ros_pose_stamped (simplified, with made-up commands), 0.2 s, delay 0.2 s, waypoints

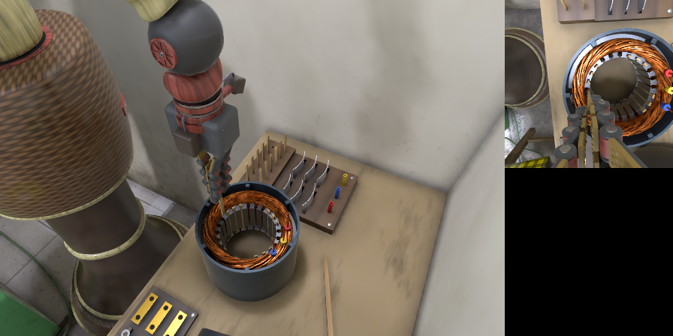R 360 -345 221, 0 1 -100, 68 -73 -1, 2. Camera 335 -710 684, 16 63 -76, 95 -29 -4
pose: {position: {x: 0.3604, y: -0.3454, z: 0.2211}, orientation: {x: -0.931, y: -0.365, z: 0.000, w: 0.006}}
gripper: {position: 0.0020}

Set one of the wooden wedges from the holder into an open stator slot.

pose: {position: {x: 0.3613, y: -0.3450, z: 0.2175}, orientation: {x: -0.930, y: -0.367, z: 0.000, w: 0.003}}
gripper: {position: 0.0000}
